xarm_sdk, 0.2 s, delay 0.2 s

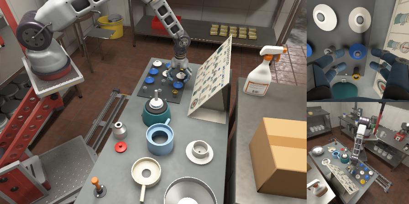R 783 -230 848, 0 0 -100, 71 -71 1, 59, tips 19 -37 138, 18 38 138, -18 37 138, -18 -37 137. Base. Camera 153 -955 1625, 37 60 -71, 83 -55 -3
arm.set_servo_cartesian([782.6, -229.7, 847.7, 179.7, 0.0, 44.8])
arm.set_gripper_position(400)
arm.move_thumb(18.6, -37.5, 137.9)
arm.move_index(18.4, 37.9, 138.2)
arm.move_middle(-18.4, 37.4, 138.0)
arm.move_ring(-18.4, -37.4, 137.4)
base.move(0.0, 0.0, 0.0)

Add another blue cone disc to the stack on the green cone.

arm.set_servo_cartesian([782.4, -230.8, 809.7, 179.7, 0.0, 44.8])
arm.move_thumb(18.8, -37.5, 137.9)
arm.move_index(18.4, 38.0, 138.4)
arm.move_middle(-18.4, 37.7, 137.6)
arm.move_ring(-18.4, -37.4, 137.5)
base.move(-0.1, 0.0, 0.0)
